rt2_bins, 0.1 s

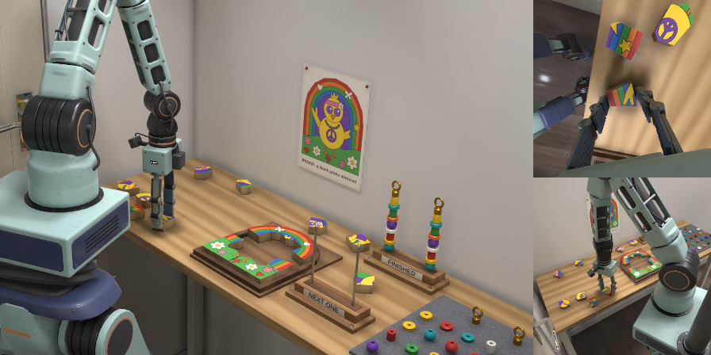R 358 -43 35, 0 0 -100, 100 6 0, 55. Base. Camera -1116 -807 848, 87 30 -39, 34 -94 4

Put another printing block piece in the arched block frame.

0 128 128 128 128 128 128 176 128 128 128
